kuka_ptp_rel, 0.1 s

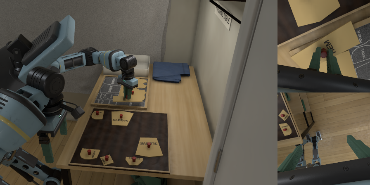R joints 157 62 -83 116 -56 115 -117, 372 -304 296, 0 0 -100, 0 -100 0, 110. L joints 113 61 -73 101 88 -100 -88, 515 360 74, -1 0 -100, -79 61 1, 15. Torso joints 320. Base. Camera 635 -852 809, -4 86 -50, 100 6 3

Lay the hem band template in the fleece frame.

L: PTP_REL {A1 -0.05, A2 0.18, A3 -1.16, A4 -1.22, A5 -0.34, A6 1.37, A7 -3.27}
L: GRIP(0.0)
